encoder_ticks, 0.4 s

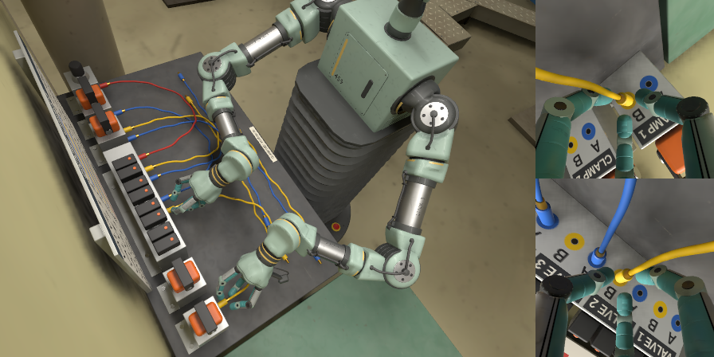R joints 69 8 -90 87 57 -108 22, 631 -7 67, 71 -16 -68, 0 97 -22, 27, tips 0 -21 146, 19 11 147, -18 10 147. L joints 46 42 -55 104 45 -92 -15, 630 287 66, 71 17 -68, -2 98 22, 28, tips 0 21 146, 20 -12 147, -19 -11 147. Torso joints 416. Base. Camera 732 379 962, -36 -33 -87, -83 53 15
2835,2139,1023,3040,2698,815,2293,27,0,-21,146,19,11,147,-18,10,147,2570,2524,1420,3234,2559,999,1875,28,0,21,146,20,-12,147,-19,-11,147,416,0,0,2048

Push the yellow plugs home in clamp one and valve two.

2891,2145,1123,3049,3015,657,2423,27,0,-22,146,19,10,147,-18,10,147,2666,2516,1468,3233,2927,706,2068,27,0,22,146,18,-11,146,-19,-11,147,416,0,0,2048
